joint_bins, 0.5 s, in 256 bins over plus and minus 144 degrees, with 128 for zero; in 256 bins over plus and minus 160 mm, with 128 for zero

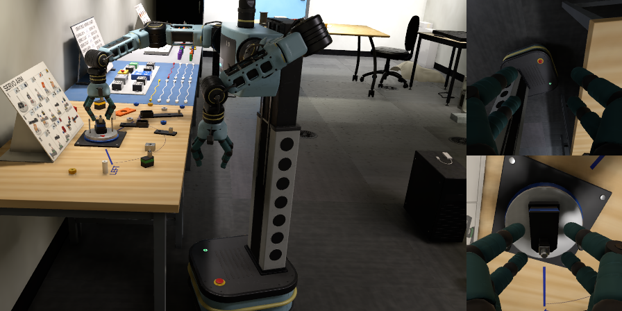R joints 90 26 -105 67 -83 77 35, 573 -160 96, -1 0 -100, -100 -10 1, 38, tips 19 -27 130, 19 28 131, -19 27 130, -19 -27 130. L joints 30 121 -55 123 115 -62 162, 280 438 136, -6 -17 -98, 94 -34 0, 54, tips 19 35 131, 19 -35 131, -19 -35 131, -19 35 131. Torso joints 702. Base. Camera 627 1693 674, -29 -88 -37, -96 29 6

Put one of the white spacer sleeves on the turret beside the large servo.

128 128 128 128 128 128 128 93 128 128 129 128 129 128 128 128 129 128 127 129 128 128 128 128 128 128 128 124 128 128 128 128 128 128 128 128 128 128 128 128 128 128 128 128
